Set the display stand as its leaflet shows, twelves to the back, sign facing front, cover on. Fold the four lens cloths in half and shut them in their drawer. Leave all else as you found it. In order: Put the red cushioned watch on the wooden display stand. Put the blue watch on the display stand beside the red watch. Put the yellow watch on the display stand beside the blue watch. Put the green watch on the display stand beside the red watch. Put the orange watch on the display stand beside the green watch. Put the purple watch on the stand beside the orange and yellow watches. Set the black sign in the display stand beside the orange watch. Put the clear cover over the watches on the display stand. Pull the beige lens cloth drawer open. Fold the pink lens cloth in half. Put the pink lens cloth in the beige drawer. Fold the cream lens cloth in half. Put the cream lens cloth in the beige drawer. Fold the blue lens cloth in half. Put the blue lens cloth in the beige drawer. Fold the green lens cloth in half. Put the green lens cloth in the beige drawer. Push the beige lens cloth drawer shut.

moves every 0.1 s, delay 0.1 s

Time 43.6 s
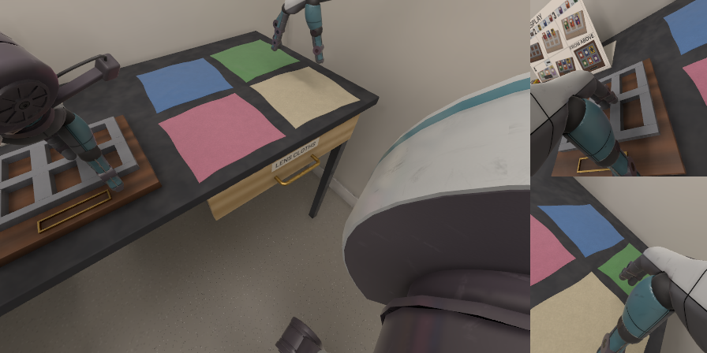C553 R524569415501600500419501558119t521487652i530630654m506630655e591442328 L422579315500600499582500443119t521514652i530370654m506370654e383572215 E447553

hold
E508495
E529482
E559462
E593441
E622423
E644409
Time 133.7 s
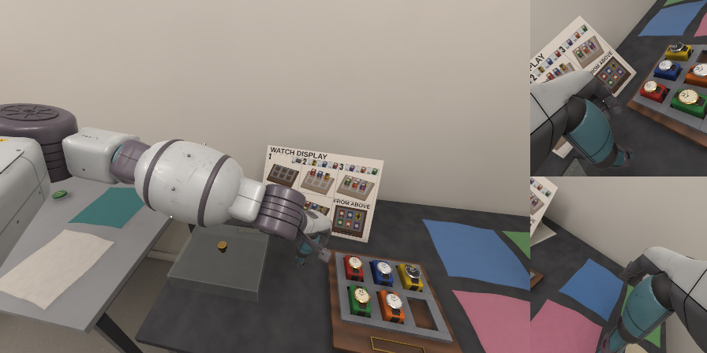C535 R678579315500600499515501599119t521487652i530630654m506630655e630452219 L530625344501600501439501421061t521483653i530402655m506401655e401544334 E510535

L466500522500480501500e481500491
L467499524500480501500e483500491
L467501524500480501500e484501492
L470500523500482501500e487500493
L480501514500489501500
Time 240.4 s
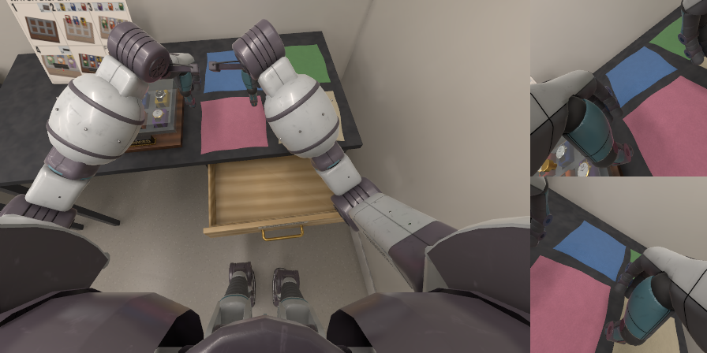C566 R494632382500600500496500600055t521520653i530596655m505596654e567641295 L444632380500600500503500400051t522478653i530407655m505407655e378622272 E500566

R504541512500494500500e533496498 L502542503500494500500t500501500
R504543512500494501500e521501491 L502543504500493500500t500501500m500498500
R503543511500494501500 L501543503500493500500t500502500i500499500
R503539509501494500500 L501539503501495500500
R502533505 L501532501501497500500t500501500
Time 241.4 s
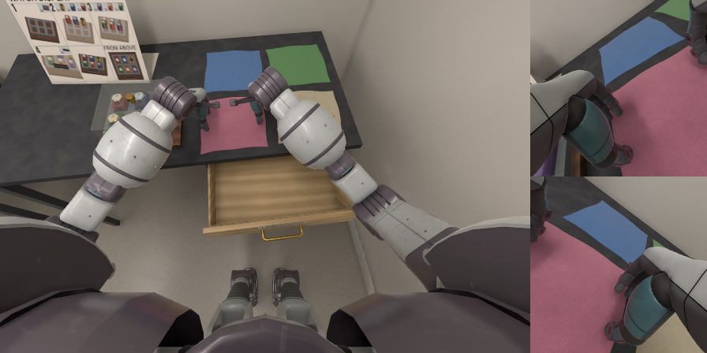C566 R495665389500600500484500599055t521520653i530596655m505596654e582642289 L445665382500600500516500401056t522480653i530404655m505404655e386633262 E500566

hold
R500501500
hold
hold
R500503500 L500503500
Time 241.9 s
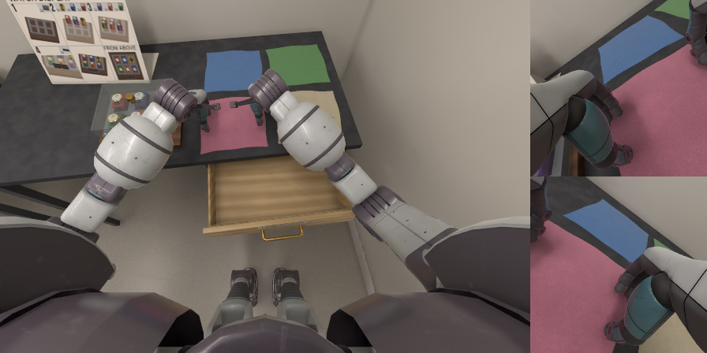C566 R495666389500600500484500599055t521520653i530596655m505596654e582642289 L445666382500600500516500401056t522480653i530404655m505404655e386633261 E500566

R500506500 L500506500
L500506500
R500502500
hold
hold
R500501500 L500501500
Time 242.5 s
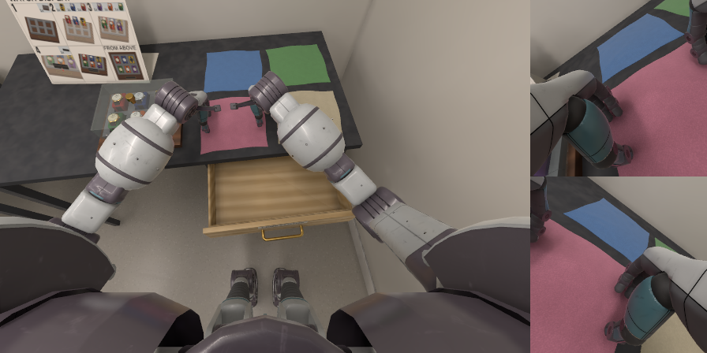C566 R495668389500600500484500599055t521520653i530596655m505596654e582642288 L445668382500600500516500401056t522480653i530404655m505404655e386634261 E500566

R500502500 L500502500
hold
hold
hold
R500501500 L500501500
R500503500 L500502500
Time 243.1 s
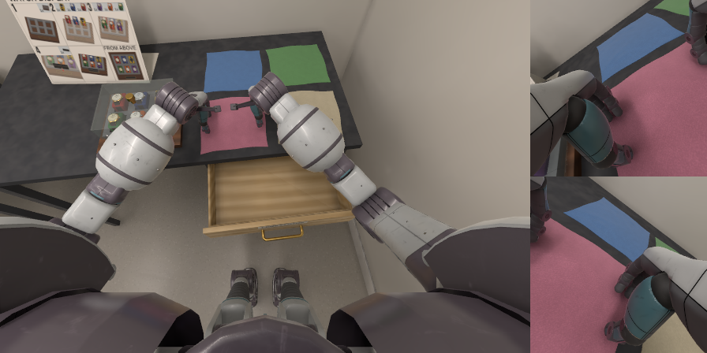C566 R495668389500600500484500599055t521520653i530596655m505596654e582643288 L445668382500600500516500401056t522480653i530404655m505404655e386634260 E500566

L500502500
hold
hold
R500502500501500500500 L500502500501500500500
R500503499502500500500 L501503499502500500500m501500500
R500503499502499500500
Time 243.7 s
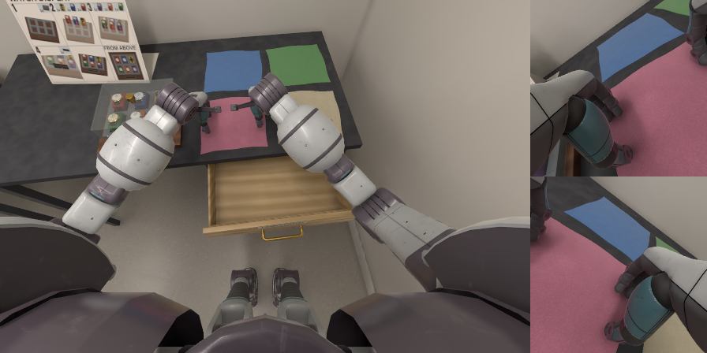C566 R495669389500600500484500599056t521520653i530596655m505596654e582643288 L445669382500600501516501401056t522480653i530404655m505404654e386634260 E500566

L500503500
R501503501t501499501
hold
Rt501501500i500498500m500498500 Lt500499500i500502500m499502500
Rt501502500i500499500m500499500 Lt500496500m499501500
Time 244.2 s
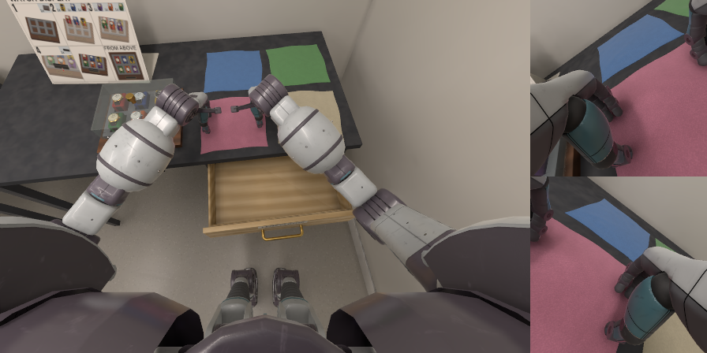C566 R495669389500600502483498599055t521521653i530596655m505596654e582643287 L445669382500600501516501401055t521480653i530404655m506404654e386634260 E500566

Rt501508499i500495500m500498500 Lt501488499i500508499m500504499
R500502501t501516498i500491499m500496499 L500502501t502478497i500513498m500507499
Rt502525495i500485497m501492498 Lt502473495i500515497m500509498
Rt502524495i500486497m501491498 Lt502478495i500512498m500508499
Rt499489502i500506501m500500501 Lt500493499i500505500m500506500
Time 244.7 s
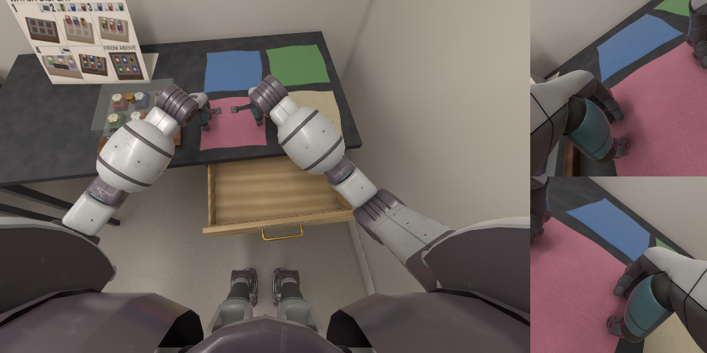C566 R495669388500600501483499599032t522535651i530585653m506591653e582643287 L445669382500600501516501401026t522461651i530418653m506412653e386634260 E500566

Rt498480504m500504502 Lt499503502i500500501
Rt498478504i500510502 Lt499507503
Rt499488502i500500501m500499501 Lt499507502i500498501
Lt499509502i500495502m500498501
Rt500494501i500498500 Lt499513502i500491502m500495501
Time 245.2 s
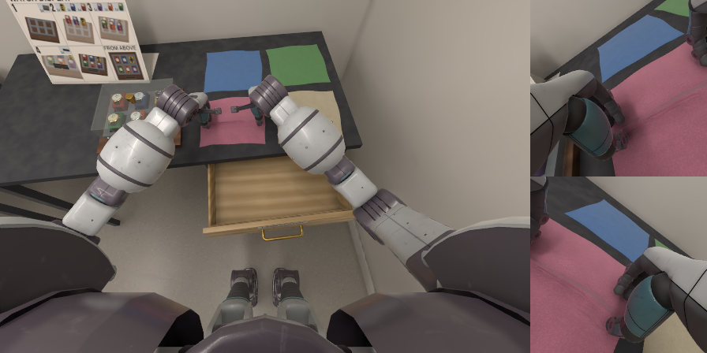C566 R495669389500600502483498599043t521527653i530590655m506591655e582643287 L445669382500600502516502401018t522458651i530422653m506417653e386634259 E500566

Lt499513502i500491501m500495501
R501503499 Lt499513502i500493501
Lt499512502i500497500
Rt500495501 Lt500512501m500499500
Lt500512501
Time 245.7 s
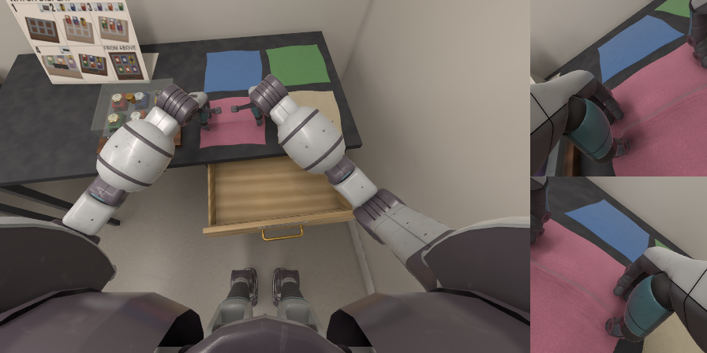C566 R495669389500600502483498599041t522527653i530588655m506589655e582643287 L445669382500600502516502401036t522468653i530411655m506412654e386634260 E500566

Rt499495500
Lt499510501
Rt499500500m500499500 Lt500503501
Rt500507499i500496499m500497499 Lt500493499i500506499m500503499
Rt501515497i500491498m500495498 Lt501483496i500512497m500506498
Rt502523495i500486497m500492498 Lt502475494i500516496m500508498
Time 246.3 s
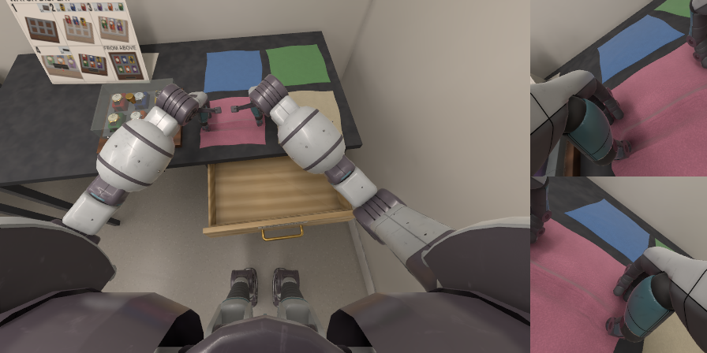C566 R495669389500600502483498599039t521528653i530587654m506588655e582643287 L445669382500600502516502401038t522471653i530413654m506412654e386634260 E500566

Lt502481495
Rt500508498i500495499 Lt500494499i500504500m500504500
Rt498485504i500508503m500503502 Lt499503502i500499501
Lt499506503i500497502
Rt499490503i500505502m500501501 Li500498501m500502500
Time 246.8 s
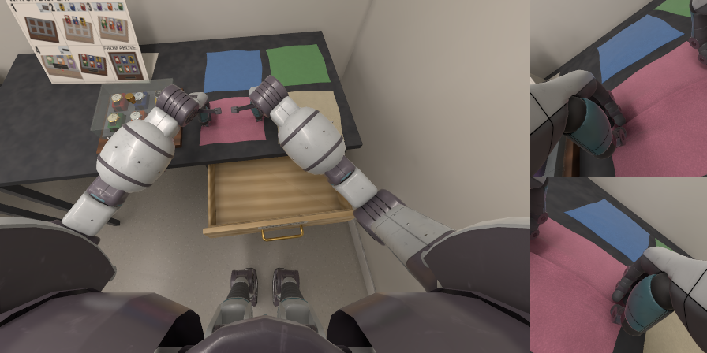C566 R495669388500600502483498599013t522545650i530576653m506581653e583643287 L445669382500600502516502401007t523451649i530427652m506420653e386634259 E500566

Rt500499501i500499500 Lt500504502i500499501m500502501
Rt500506499i500495499m500497499 Lt500501501i500501501
Rt500499501i500499500m500499500 Lt500495499i500505499m500504500
Rt500499500
Rt501507499i500496499m500498500 Lt500498500i500502500
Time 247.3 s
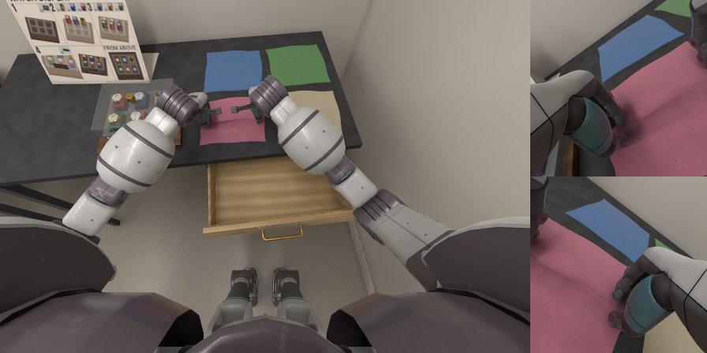C566 R495669389500600502483498599020t521539652i530579654m506581654e583643287 L445669382500600502516502401010t522455651i530427653m506423654e386634259 E500566

Rt502516496i500489497m500494498 Lt500502501i500498501
Rt502518495i500488497m500494498 Lt499504501
Rt501516495i500490497m500494498 Lt499503501i500499501
Rt501511496i499493498m500495499 Lt500500501i500501500m500501500
Rt501511496i499492497m500496499 Lt500496499i500504499m500502500
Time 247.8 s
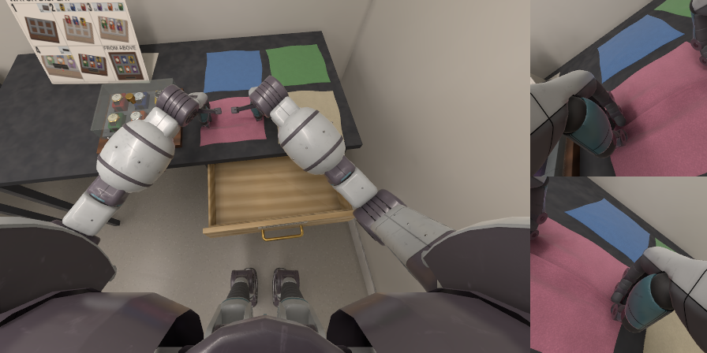C566 R495669388500600502483498599000t523552649i530571652m506575652e583643287 L445669382500600502516502401008t522454651i530427653m506425653e386634259 E500566

R500500500t501512495i499490497m500496499 Lt501488496i500509497m500505499
Rt501513495i500489496 Lt502482494i499512496m501507498
Rm500497499 Lt501484494
Rt502514494i500488496 L500500500t502484494i499512496m500505499
Rm500497499 Lt502484494m500504499
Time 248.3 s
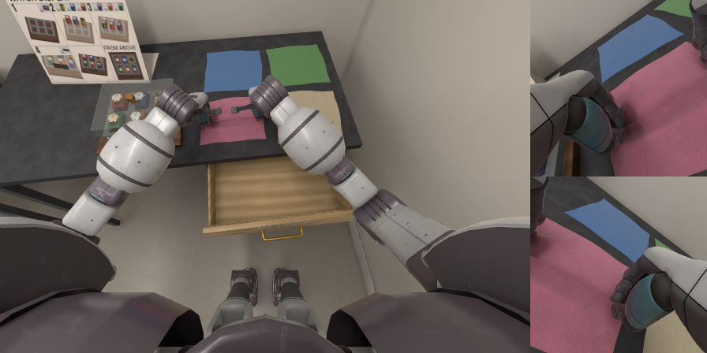C566 R495669389500600502483498599000t523553650i530571653m506571652e583643287 L445669382500600502516502401000t522449651i529430653m506431652e386634259 E500566

Lt502483494i500513495
Rt501515495i500488496m500497500 Li500514495m500503499
Lt502483493
Rt501516494i500487495m500497499 Lt502483493i500516494
Rt501516494i499486495m500496499 Lm500502499
Rt501516493i499485495
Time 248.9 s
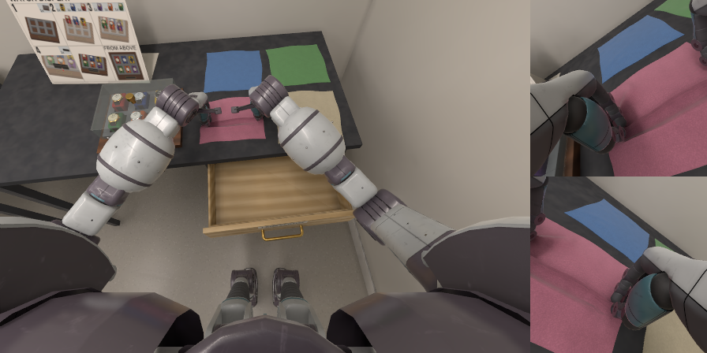C566 R495669389500600502483498599000t523553650i530571653m506569652e583643287 L445669382500600502516502401000t522447650i530430654m506435651e386634260 E500566

hold
Rt501517493m501496499 Lt502483493m500502500
R500501500
Rt501518493
Ri499485494m500496498 Li499517494
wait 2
Lt503484494i499517493m500502499
Rt502518492
hold
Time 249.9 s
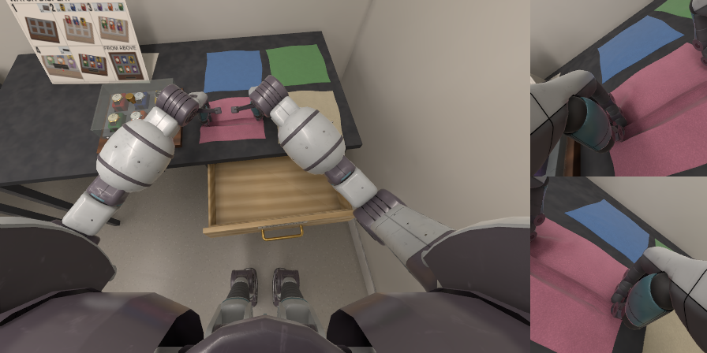C566 R495669389500600502483498599000t522553651i529570654m506568653e583643287 L445668382500600502516502401000t520444650i530430655m506436651e386634260 E500566

Lt504485494i499518493
Lm501502499
R500500500 L499501500t504485494
R500498500 L499500500m500503499
R500495501 L500497500
R500492501 L500493500
R500491500 L500491500t504485494
R500491499 L500491500
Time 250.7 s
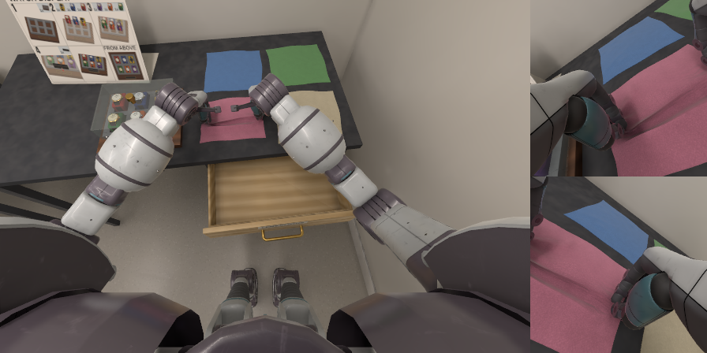C566 R495667389500600502483498599000t522553651i529570654m506568653e583643287 L445667382500600502516502401000t521442649i530434653m506436652e386634260 E500566

R500491500 L500491500i499514494e497496504
R500491500 L500491500e497496504
R499490500 L500490500t504485494i499515494m501504499e498497504
R499488499 L500488499e498498504
R500484499 L500484499i500516493m501504498e498497505
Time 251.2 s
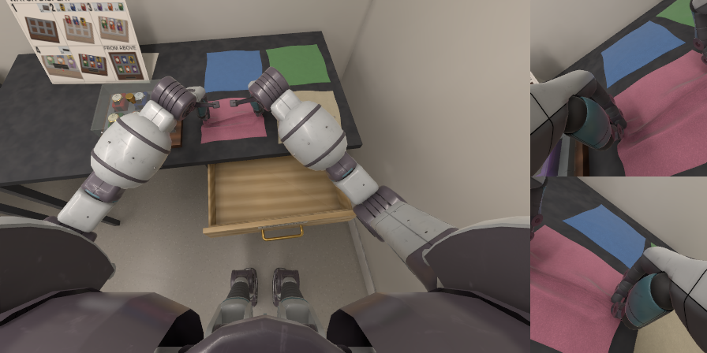C566 R495662388500600502483498599000t522553651i529570654m506568653e582642289 L445662382500600502516502401000t520442650i529433654m506436652e385632261 E500566

R501481498 L500482498m500505497e498496506
R501480498 L500480498e498495506
R500480498 L500480498m500505498e498495507
R500480498 L500479498
R500480498e501495509 L500479498
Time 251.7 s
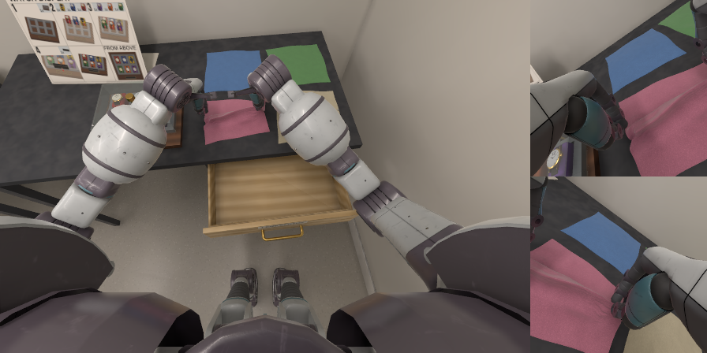C566 R495652388500600503483497599000t522553651i529570654m506568653e582640292 L445652381500600502516502401000t520442650i531434654m505437652e383630264 E500566

R500479498e501494509 L500480498
R500479499e499494509 L500480498
R500480498e498495508 L501479498
R500479498 L500480498
R500479498 L500480499
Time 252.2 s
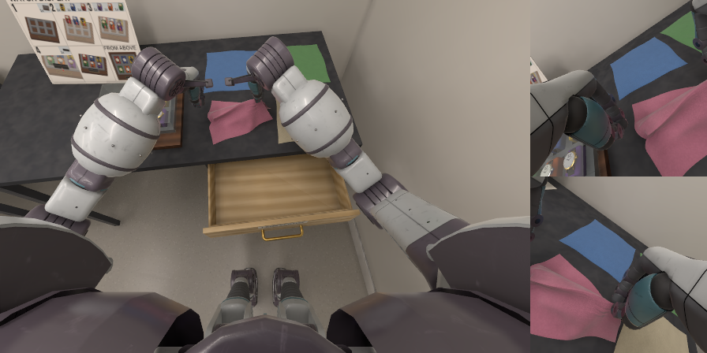C566 R496642387500600503483498599000t522553651i529570654m506568653e582638296 L445641380500600502516502401000t520442650i531434654m505437653e382628268 E500566

R500483499 L500483499
R500489499 L501488499
R500494500 L500494499
R500497500 L500498500
hold
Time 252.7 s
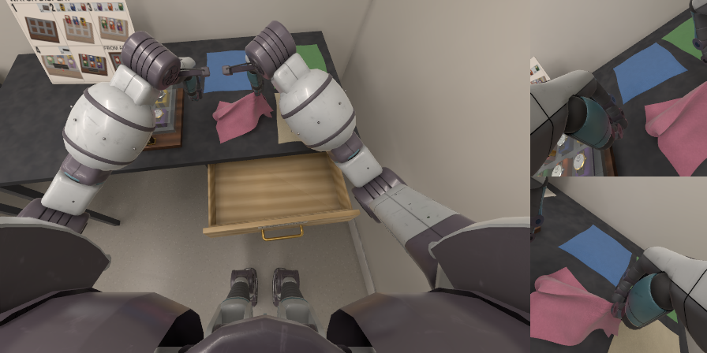C566 R496634386500600502483498599000t522553651i529570654m506568653e581636299 L446634379500600502516502401000t520442650i531434654m505437653e382626271 E500566

hold
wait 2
R500502500
R500504500
R500508502499501500500
R500511503
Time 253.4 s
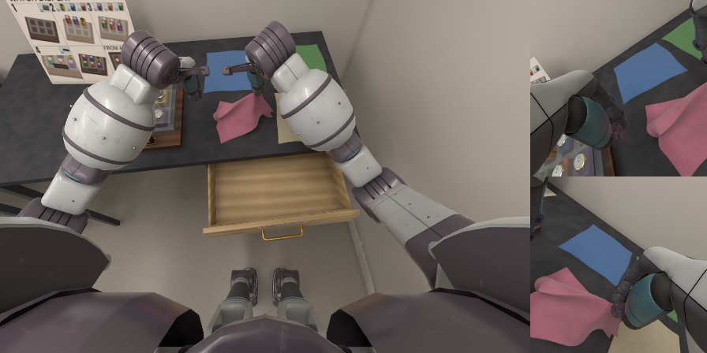C566 R496635386500600502483498599000t522553651i529570654m506568653e581636299 L446634379500600502516502401000t520442650i531434654m505437653e382626271 E500566

R500512502499500500500
R500512500
R501511496499500500500
R501511492
R502510490
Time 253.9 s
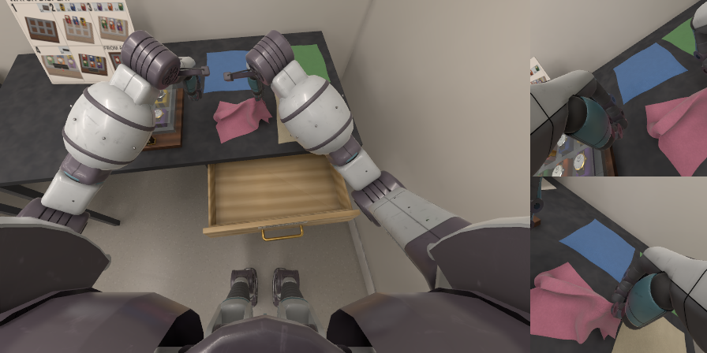C566 R496641386500600500484500599000t522553651i529570654m506568653e581637297 L446634379500600502516502401000t520442650i531434654m505437653e382626271 E500566

R502509490
R502509490
R501510489
R502510490
R502508491
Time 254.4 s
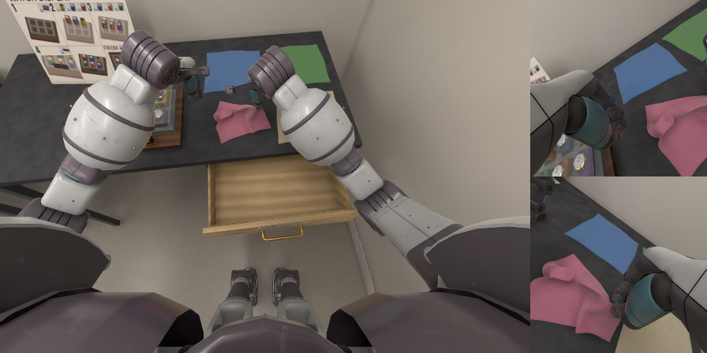C566 R497646380500600500484500599000t522553651i529570654m506568653e583640292 L446634379500600502516502401000t520442650i531434654m505437653e382626271 E500566

R502506494
R501504496
R500501499
hold
hold
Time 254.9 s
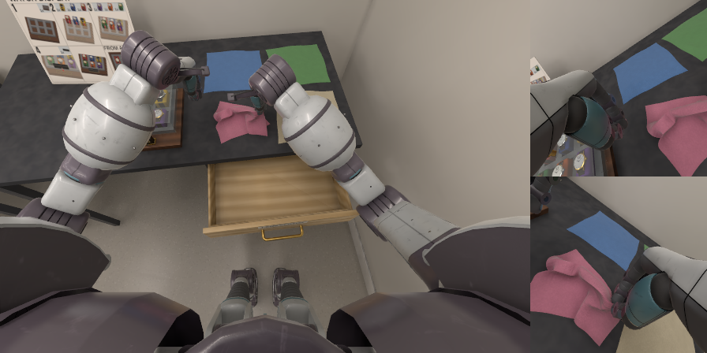C566 R497648378500600500484500599000t522553651i529570654m506568653e584641289 L446634379500600502516502401000t520442650i531434654m505437653e382626271 E500566

hold
R500499499
R500496498
R501492496
R501488494
R502488492e504498503
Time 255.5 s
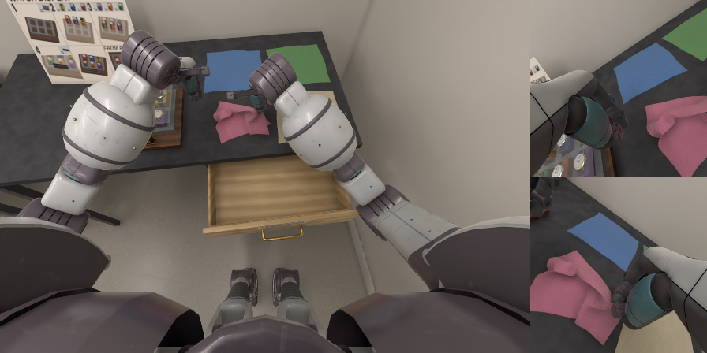C566 R498646377500600500484500599000t522553651i529570654m506568653e584641289 L446634379500600502516502401000t520442650i531434654m505437653e382626271 E500566

R502490491
R503494488
R503497485
R503500484
R503501484
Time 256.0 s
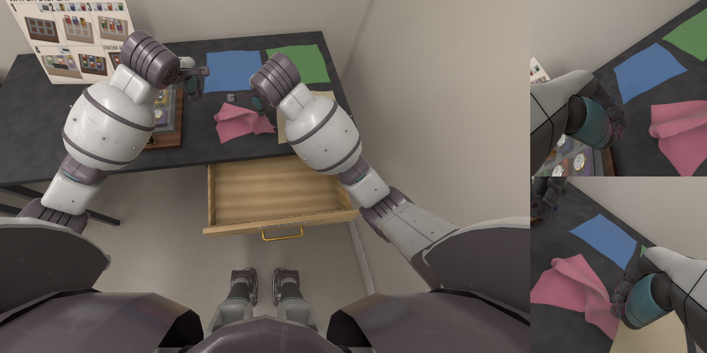C566 R499642371500600500484500599000t522553651i529570654m506568653e586641288 L446634379500600502516502401000t520442650i531434654m505437653e382626271 E500566

R504502484
R504503486
R503506490
R502510494
R501512498
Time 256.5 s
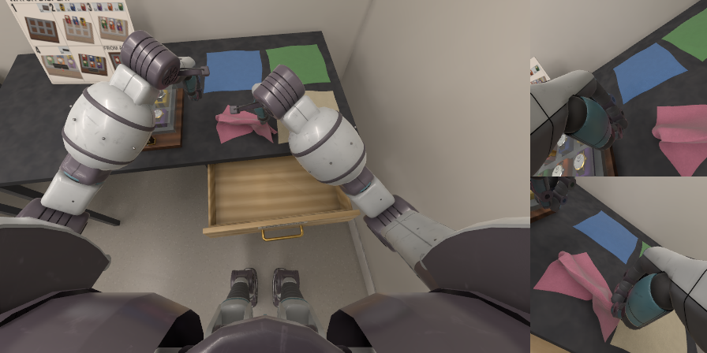C566 R501644364500600500484500599000t522553651i529570654m506568653e589643283 L446634379500600502516502401000t520442650i531434654m505437653e382626271 E500566

R501512501
R500511506
R500511510
R499510512
R499509513
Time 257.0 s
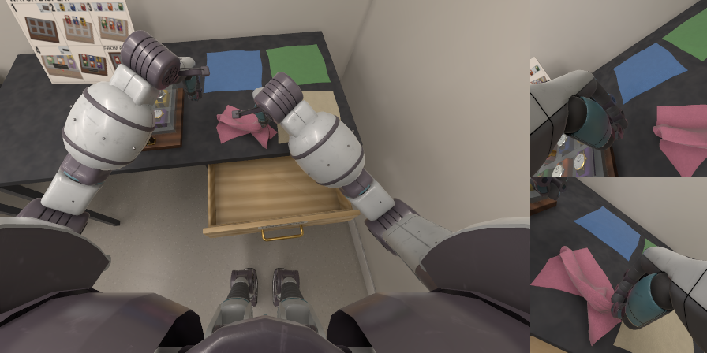C566 R501650366501600500484500599000t522553651i529570654m506568653e590644281 L446634379500600502516502401000t520442650i531434654m505437653e382626271 E500566

R499509514
R499509514
R498510513
R498511512e501498503
R499513510
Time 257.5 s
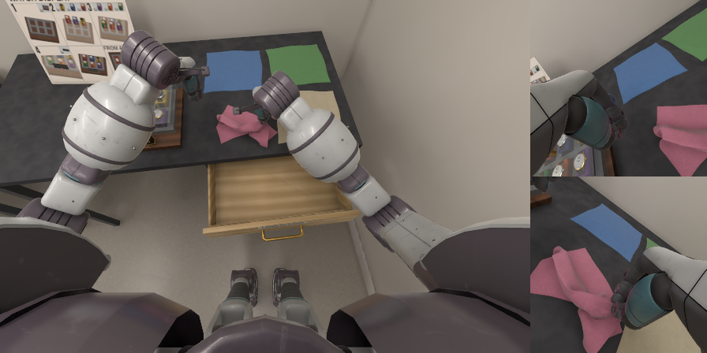C566 R500655373500600500484501599000t522553651i529570654m506568653e589644283 L446634379500600502516502401000t520442650i531434654m505437653e382626271 E500566

R500514509
R498515508
R498514509
R498513509
R500513508
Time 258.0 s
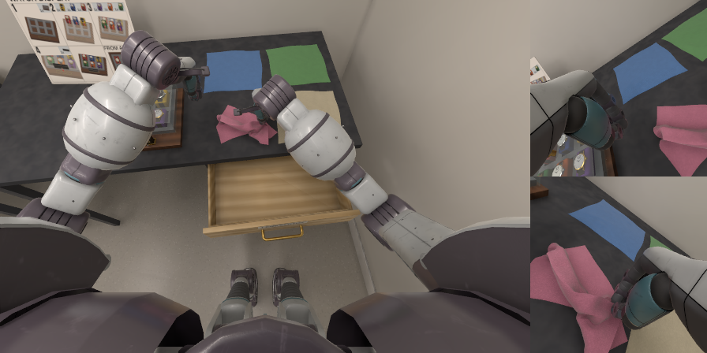C566 R499662378500600500484500599000t522553651i529570654m506568653e588643283 L446634379500600502516502401000t520442650i531434654m505437653e382626271 E500566

R500509505
R500505503
R500502501
hold
R500500500
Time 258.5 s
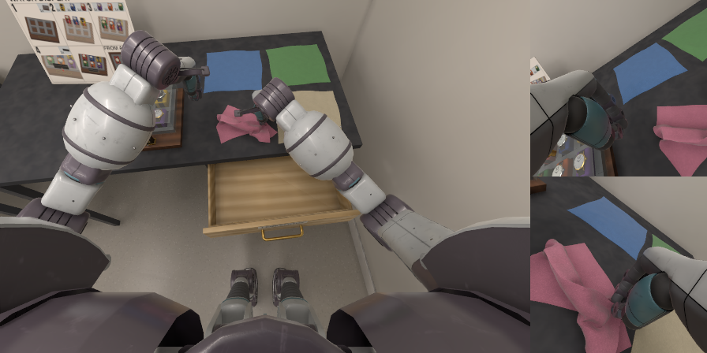C566 R499665380500600500484500599000t522553651i529570654m506568653e587644283 L446634379500600502516502401000t520442650i531434654m505437653e382626271 E500566

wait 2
Rt501510496i500491496m500500499
Rt500495500i501502499m500507501
Rt499484502i501509501m500512502
Rt499481503i501510501m500511502
Rt500487502
hold
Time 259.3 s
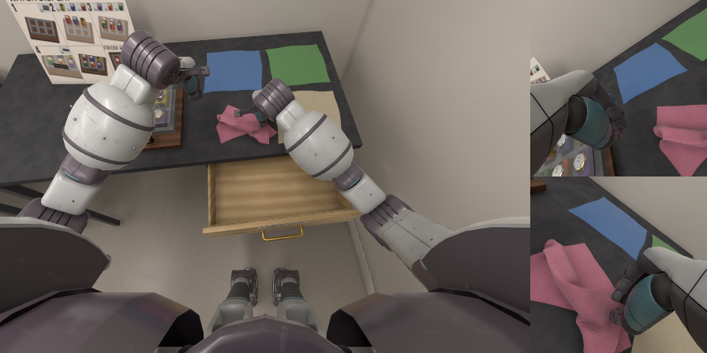C566 R499665380500600500484500599018t521540653i530578654m506578654e587644283 L446634379500600502516502401000t520442650i531434654m505437653e382626271 E500566

Rt500499500
hold
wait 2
R500495500500499500500t500499500i500501500m500502500
R499489501500498500500i500502500 Lt504487494i498514494m501503498
R497478502500495500500t500495500i500505500m500505500 L500500499
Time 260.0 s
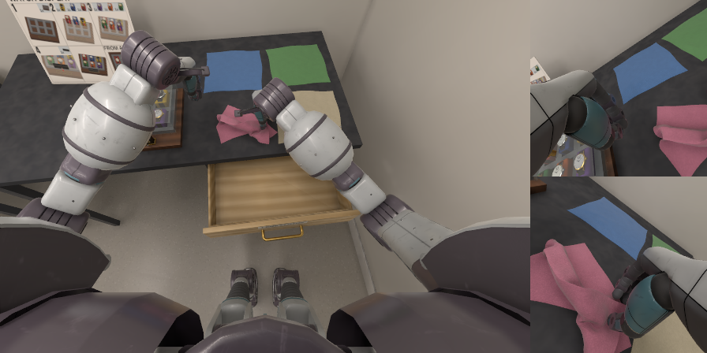C566 R499665380500600500483500599026t521535653i530581654m506581654e587644283 L446634379500600502516502401000t520442650i531434654m505437653e382626271 E500566

R494471503500492500500t500498500i500501500m500502500 L499500498t504486494i498515494m501504498
R491476506500487500500t500496500i500504500m500504500 L498500497t503492497i499511496m500502499
R487487508500484500500t500499500i500501500m500501500 L498500496t502503501i499503499m500497501
R485495510500482500500t500495500i500505500m500505500 L497501494t501514503i500495500m500491502
R483496510500482501500t500498500i500501500m500501500 L496501493t501510503i500498500m500495502
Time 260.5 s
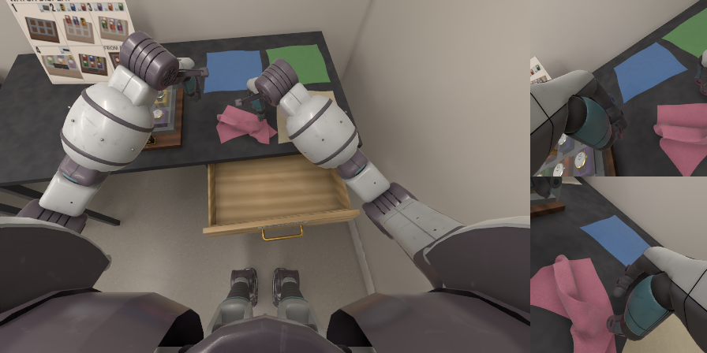C566 R495654383501600501466500594035t521530653i530586654m506586654e588639291 L445634378500600502516502401000t520443650i530433655m506436653e381626270 E500566

R483496510499482501500t500496500i500504500m500504500 L494501491t501511502i500495500m500494501
R484497510499482501500t500499500i500501500m500501500 L494501489t501504501i500497500m500498500
R484496510500482501500t500495500i500504500m500505500 L493500488499500500500t500506500i500495500m500495500
R483497510500482501500t500498500i500501500m500501500 L494501488t500502500i500498500m500498500
R483497510500482500500t500496500i500504500m500504500 L494501488t500504500i500496500m500496500
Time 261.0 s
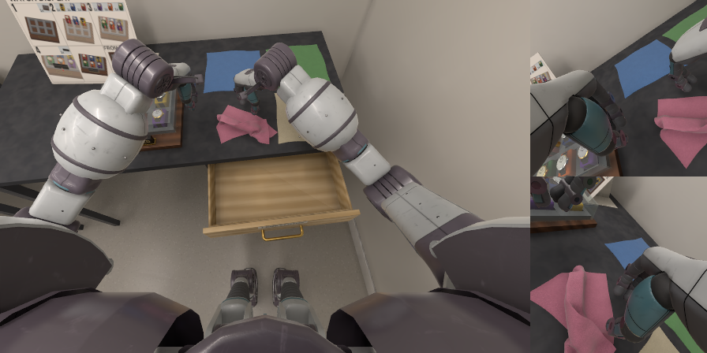C566 R487652388500600500438500578043t521526653i530590654m506590654e588633301 L442634373500600502516502401009t521457653i530427654m506427654e378626265 E500566

R484498510500482500500t501499500i500501500m500501500 L493502488t500502500i500498500m500498500
R484503509500482501500t501496500i500504500m500504500 L492501488499500500500t500505500i500495500m500495500
R483509509500482501500t500494500i500505500m500505500 L493501489t500502500i500498500m500498500
R483514508500482501500 L495501490t500504500i500496500m500496500
R484517508500484501500t500497500 L496500492t500502500i500498500m500498500
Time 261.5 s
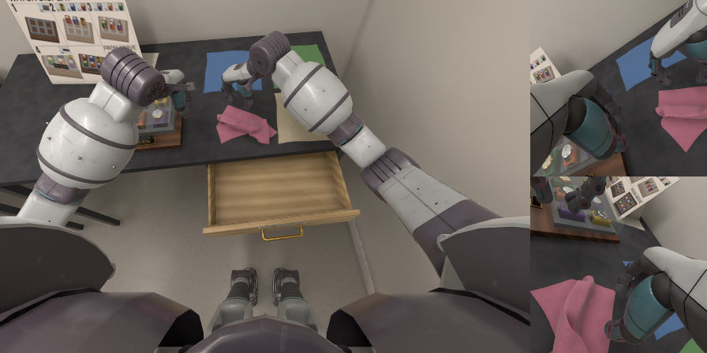C566 R478653392501600500416500554054t521521653i530595655m506596654e584627310 L439635367500600501516501401020t521462653i530422654m506421654e374625259 E500566

R489520505500489501500 L496500493t500505500i500495500m500495500
R494519503500493500500 L497501495t500502500i500498500m500499500
R498518501 L498500496t501505500i500496500m500496500
R499516500 Lt501507500i500494500m500494500
R500513499 Lt500510500i500491500m500490500
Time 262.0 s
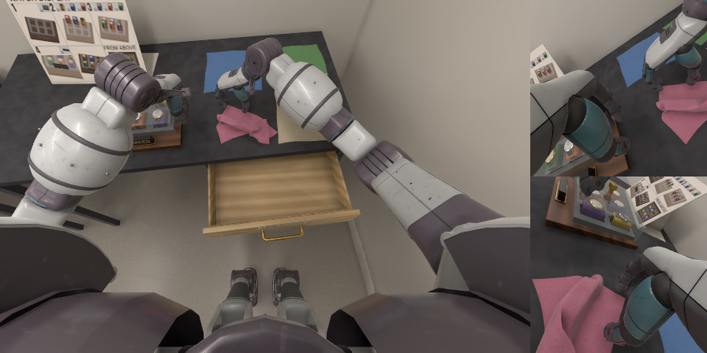C566 R473663394500600500407500537059t521518653i530597655m506598654e579625313 L437635363500600501516501401029t521467653i530417654m506417654e372624255 E500566

R500507500 Lt500510500i500489500m500489500
Lt500507500m500493500
Li500496500
hold
hold
